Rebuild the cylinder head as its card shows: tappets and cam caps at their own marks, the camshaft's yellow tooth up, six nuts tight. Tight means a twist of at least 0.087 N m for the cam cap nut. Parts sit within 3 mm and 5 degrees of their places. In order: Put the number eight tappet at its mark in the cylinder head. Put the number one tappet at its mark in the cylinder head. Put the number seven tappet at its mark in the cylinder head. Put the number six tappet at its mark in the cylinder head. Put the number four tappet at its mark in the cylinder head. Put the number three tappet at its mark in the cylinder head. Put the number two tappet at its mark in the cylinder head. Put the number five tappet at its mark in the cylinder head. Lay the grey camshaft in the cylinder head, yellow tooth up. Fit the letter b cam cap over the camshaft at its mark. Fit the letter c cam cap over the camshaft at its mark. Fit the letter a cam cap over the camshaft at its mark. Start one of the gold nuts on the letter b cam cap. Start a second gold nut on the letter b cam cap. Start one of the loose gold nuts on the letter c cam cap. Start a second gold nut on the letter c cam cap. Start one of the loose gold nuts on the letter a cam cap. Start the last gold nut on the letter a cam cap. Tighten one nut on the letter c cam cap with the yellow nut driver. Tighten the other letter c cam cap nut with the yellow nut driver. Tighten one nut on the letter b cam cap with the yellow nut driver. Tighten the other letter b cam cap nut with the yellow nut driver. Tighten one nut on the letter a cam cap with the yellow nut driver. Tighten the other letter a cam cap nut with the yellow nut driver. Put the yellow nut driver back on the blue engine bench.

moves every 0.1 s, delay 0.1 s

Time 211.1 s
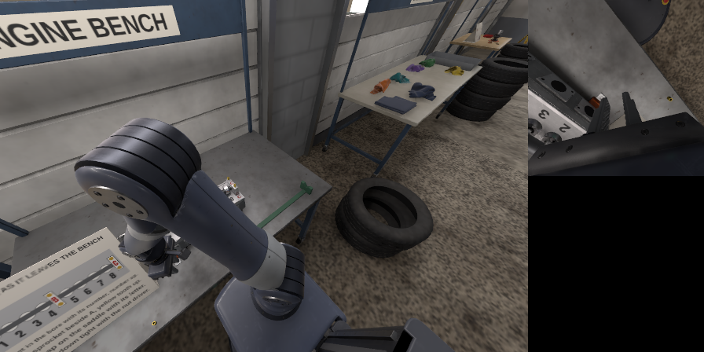C548 R422670290500600501530500405024e466539285 E460548

R481514452499483500500
R481515452499484501500
R481515453500485501500
R481516452500484500500
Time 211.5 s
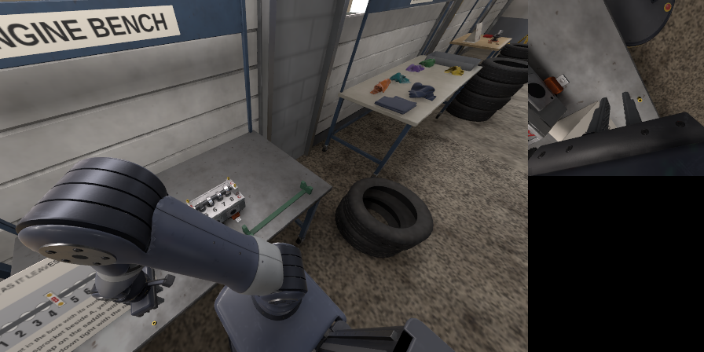C548 R414676269500600501553501415024e457545274 E460548

R485519463499487500500
R492524479499493500500
R497521492499497501500
R499511497
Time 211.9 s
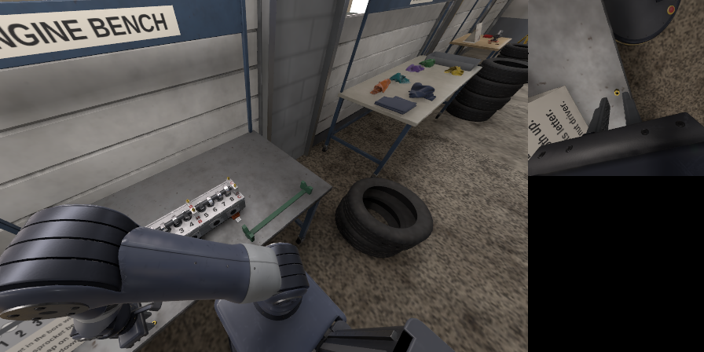C548 R410685259501600501563500422024e451551268 E460548

hold
R500500501500500500500
hold
hold
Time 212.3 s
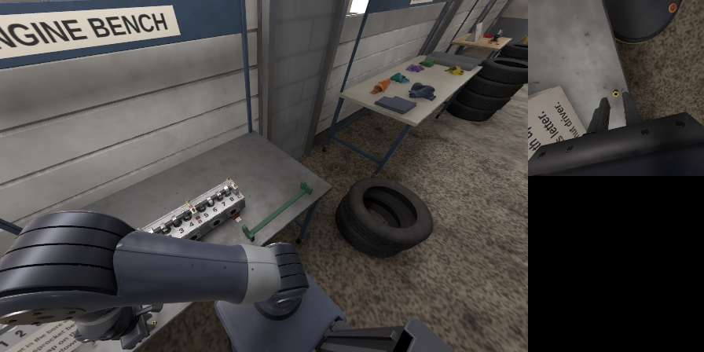C548 R410686258500600500564500423024e449553267 E460548

R501499500
hold
hold
R501499501
hold
R501500501
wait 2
R501507500500501500500
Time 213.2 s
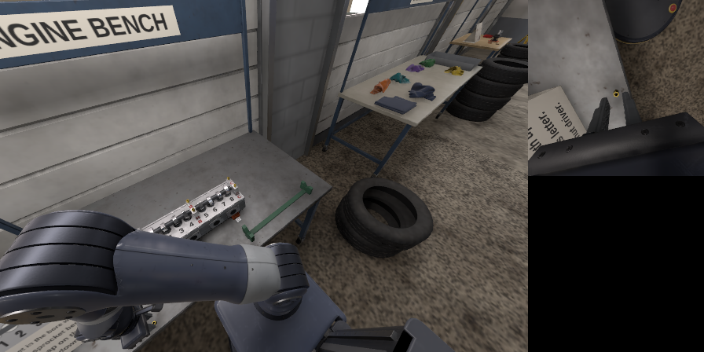C548 R410686258500600500563500423024e449553267 E460548

R502515500
R501516501
R501512501
R501508500
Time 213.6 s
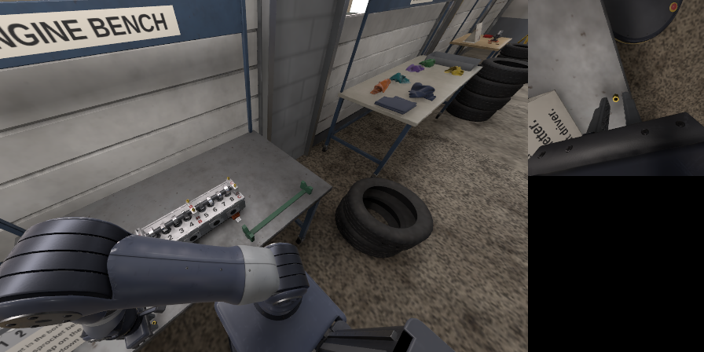C548 R410692258500600500563500422024e445557266 E460548

R501504500
hold
hold
R500500500500501500476
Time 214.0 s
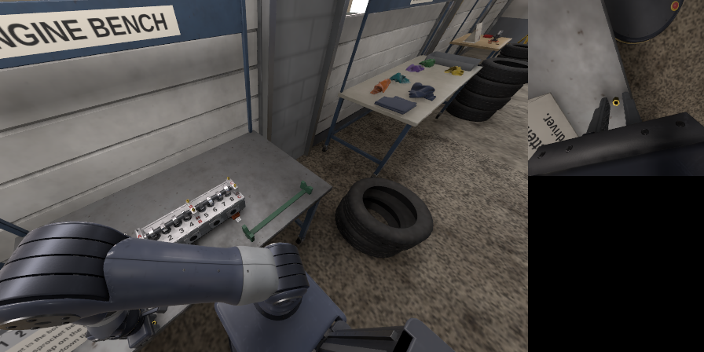C548 R410694258500600500563500422024e444558266 E460548

hold
R501499500
hold
hold
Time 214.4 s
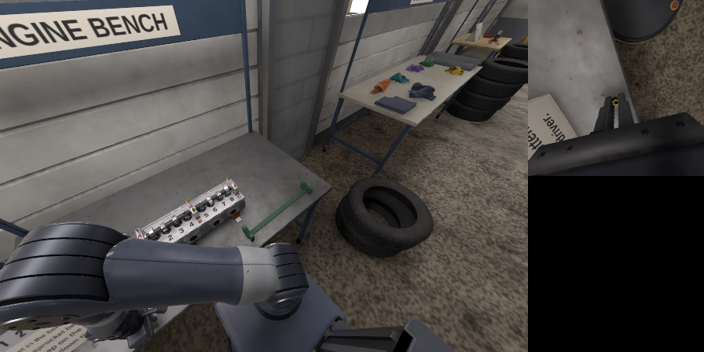C548 R410694258500600500562500422009e444558266 E460548

hold
R501491501
R501475501
R501459501
R501450503
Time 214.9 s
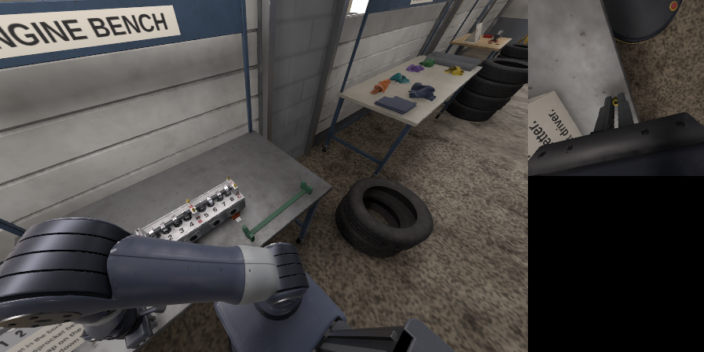C548 R410687258500600500562500422009e450551267 E460548

R502447508500499500500
R502447516
R501452526
R499459535
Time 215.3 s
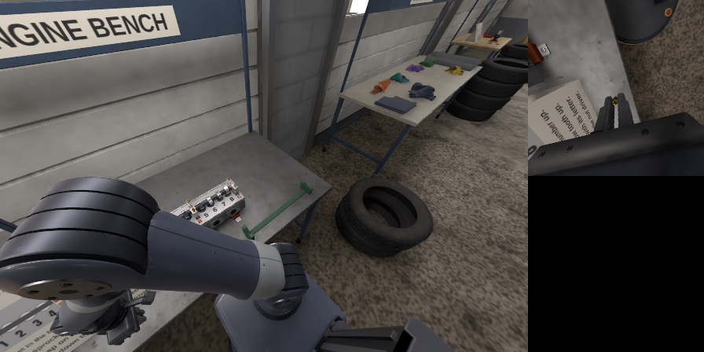C548 R410664263499600500563500422009e465539274 E460548

R494467542500499499500
R487474545
R481478548500499500500
R478481549
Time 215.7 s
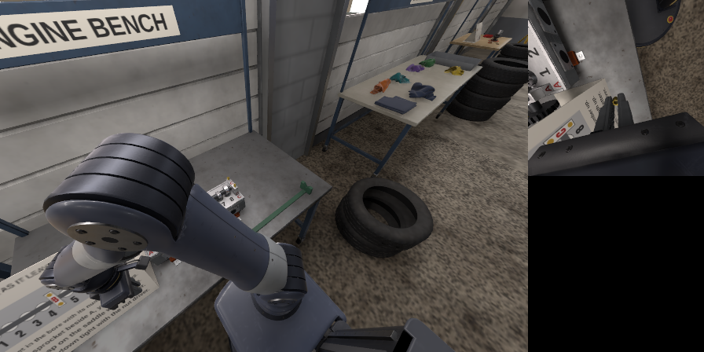C548 R406651281500600500564499423009e469536282 E460548

R477483548
R477484547
R476485547501499500500
R475486547
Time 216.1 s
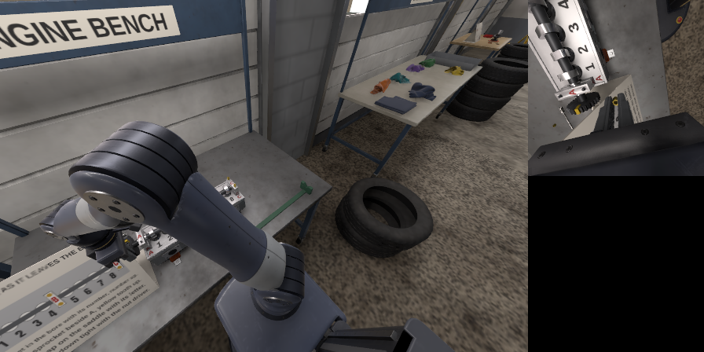C548 R396643302500600499564499423009e465540290 E460548

R475495546
R478510542
R485522530
R492527516
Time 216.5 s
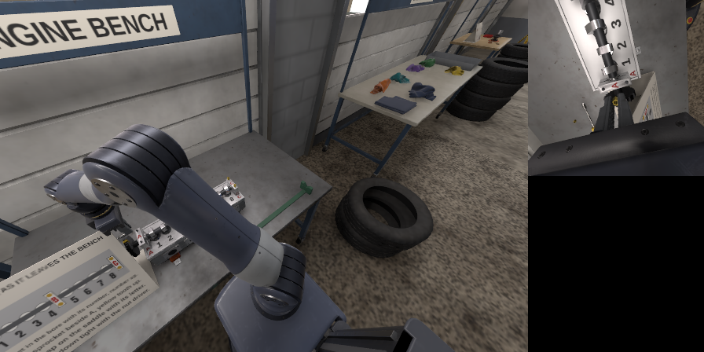C548 R385644320501600500565499424009e456548299 E460548

R498521505
R501511501
R502503500
hold
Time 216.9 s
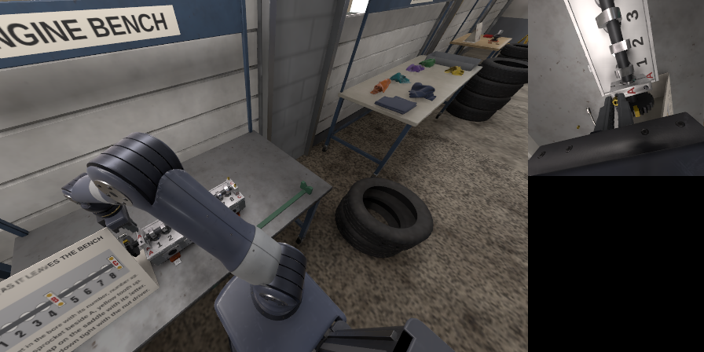C548 R384652323500600500565500424009e453550300 E460548

hold
hold
R502501499
R502502499
R502502499
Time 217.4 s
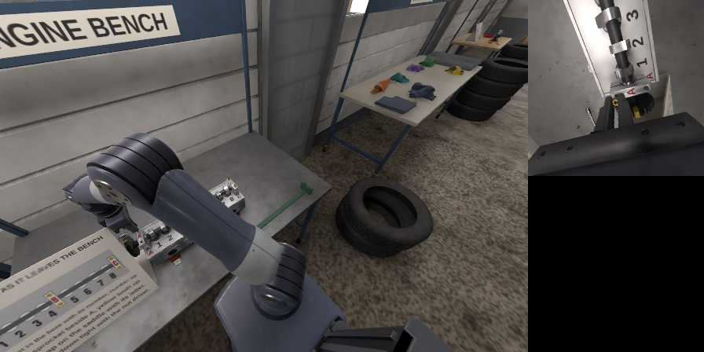C548 R384653322500600500565500424009e453551300 E460548

R502502500
R502502500
R501502500
R501503500
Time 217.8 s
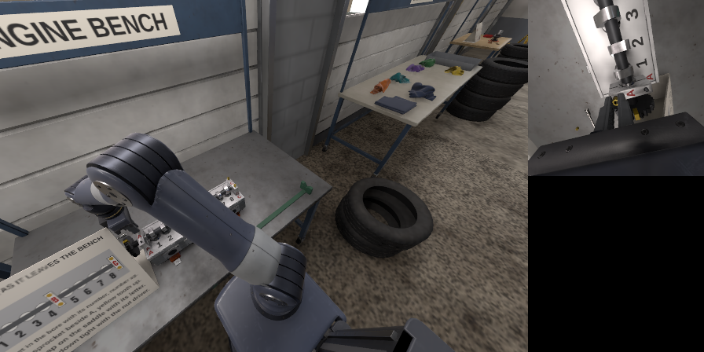C548 R384654322500600500565500424009e453551300 E460548

R501503500
hold
hold
R501499500
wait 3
R501499500500500500510
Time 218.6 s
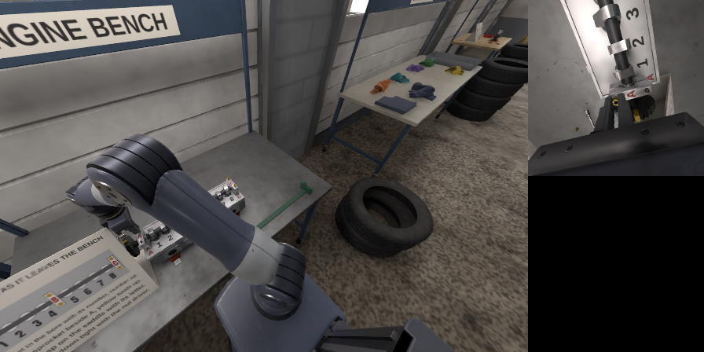C548 R384655322500600500565500424009e452551300 E460548

hold
hold
hold
R502494502
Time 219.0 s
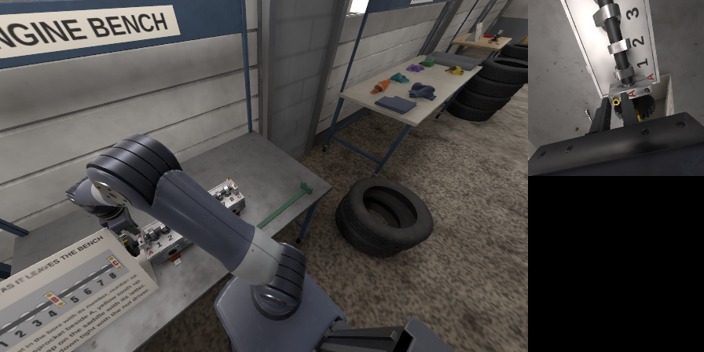C548 R384655322500600500565500424019e452551300 E460548

R503483505
R504478514500502501500
R507489530500504500500
R509502544500505500500
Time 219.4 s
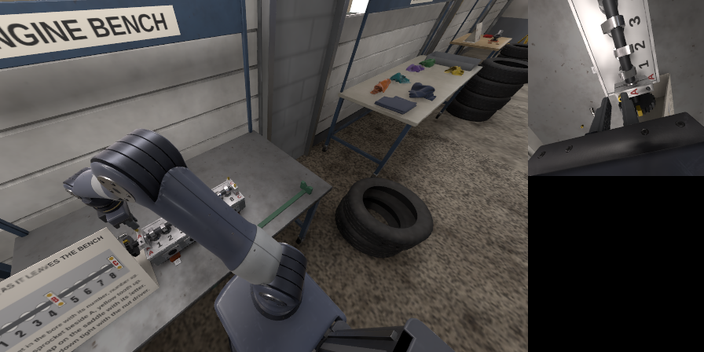C548 R385648329500600500562500422019e455550303 E460548

R509510549500505500500
R509511549500505500500
R509512548500506500500
R509512548500506500500
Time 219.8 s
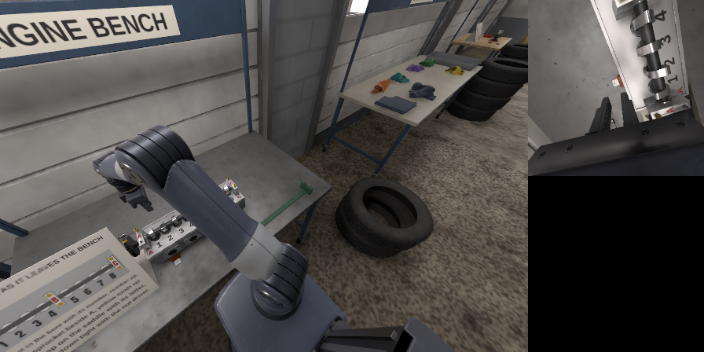C548 R388653350500600500556500417019e454556314 E460548

R509512548501505500500
R509512548501505501500
R510512548501506501500
R509511545500506500500
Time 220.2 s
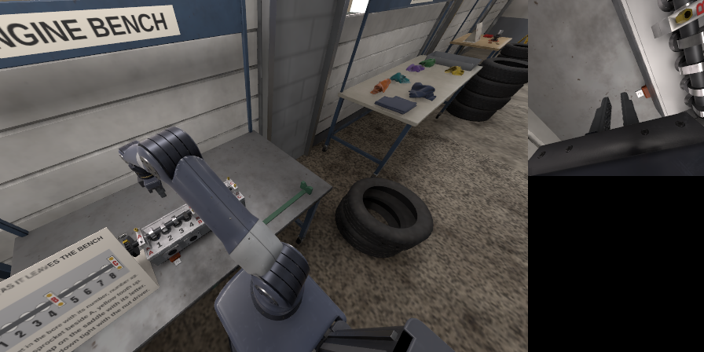C548 R391659371500600500549500413019e453564325 E460548

R507509536500504500500
R505506525501503500500
R504502513
R502500504
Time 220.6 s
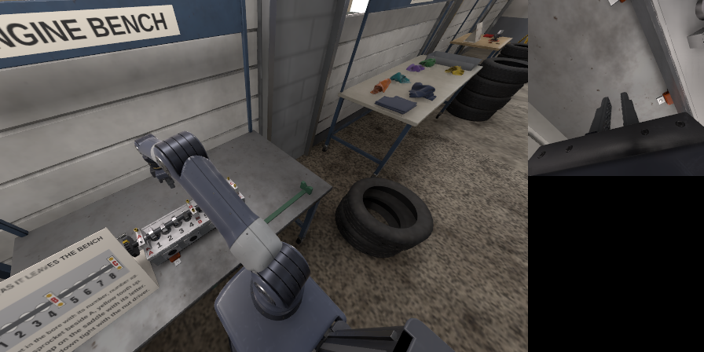C548 R393662382500600500544500410019e453571331 E460548

R501500501
hold
hold
hold
B500502500
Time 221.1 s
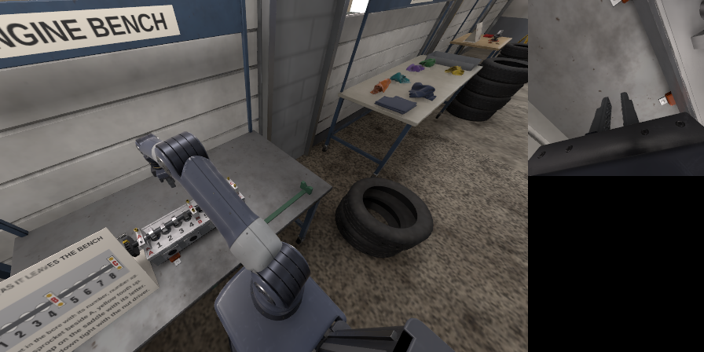C548 R393662383500600500544500410019e453571332 E460548

B501508500
B503517500
B505528500
B506539500
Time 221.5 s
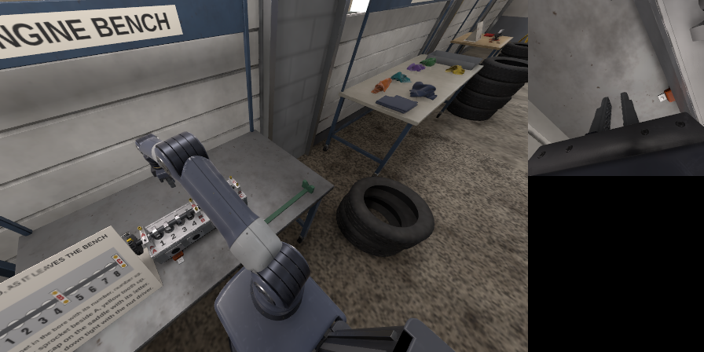C548 R393662383500600500544500410019e453571332 E460548

B507547500
B509553500
B510560501
B510563501
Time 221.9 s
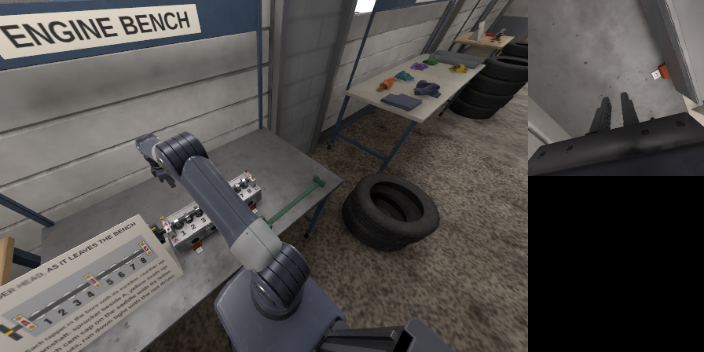C548 R393662383500600500544500410019e453571331 E460548

B510566500
B511568500
B511567500
B510561501
